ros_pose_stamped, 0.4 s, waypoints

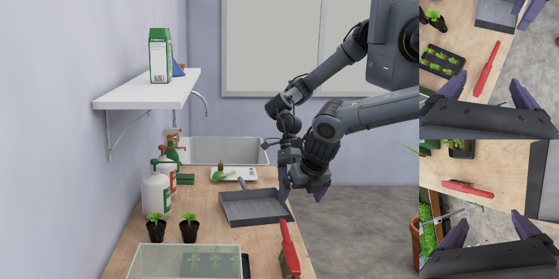R 355 45 177, 0 42 -91, 33 -86 -40, 94. L 371 282 236, 12 -48 -87, -97 -23 0, 94. Base. Camera 578 1295 688, 4 -96 -27, -100 -4 -1
right_pose: {position: {x: 0.3553, y: 0.0450, z: 0.1770}, orientation: {x: -0.962, y: -0.162, z: -0.035, w: 0.215}}
right_gripper: {position: 0.0940}
left_pose: {position: {x: 0.3711, y: 0.2820, z: 0.2365}, orientation: {x: 0.759, y: -0.598, z: 0.204, w: 0.158}}
left_gripper: {position: 0.0940}
base: {forward: 0.0000, left: 0.0000, turn_left: 0.000}

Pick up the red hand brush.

right_pose: {position: {x: 0.3718, y: 0.0790, z: 0.1634}, orientation: {x: -0.854, y: -0.473, z: -0.106, w: 0.189}}
left_pose: {position: {x: 0.3710, y: 0.2812, z: 0.2366}, orientation: {x: 0.759, y: -0.598, z: 0.204, w: 0.158}}
